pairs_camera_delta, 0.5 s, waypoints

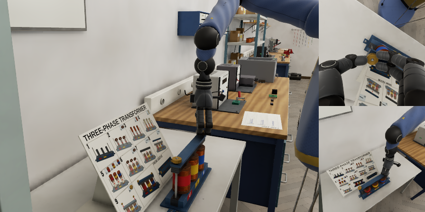R 165 103 1121, -1 97 25, 3 25 -97, 19, tips 0 -22 158, 15 19 161, -15 20 161. Base. Camera 551, 1 -97 -26

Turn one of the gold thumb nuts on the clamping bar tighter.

position x=+0 y=+0 z=+0 rotation rx=-0.1 ry=+11.0 rz=+2.7 grip=-15 thumb thumb_x=+0 thumb_y=+15 thumb_z=-8 index index_x=+0 index_y=-16 index_z=-9 middle middle_x=+0 middle_y=-17 middle_z=-9 | base forward=+0 left=+0 turn_left=+0.0
